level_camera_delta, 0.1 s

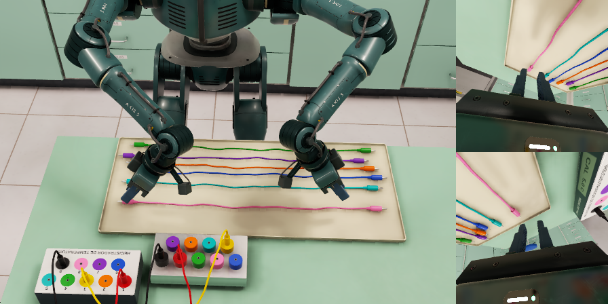R -228 1027 815, -56 83 0, -24 -17 -96, 23. L 260 1023 820, 55 83 -2, -16 13 98, 23. Base. Camera 1114, 0 74 68, 100 0 0

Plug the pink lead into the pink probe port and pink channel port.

R510517514511490512500 L527518505508508486500 B500500500
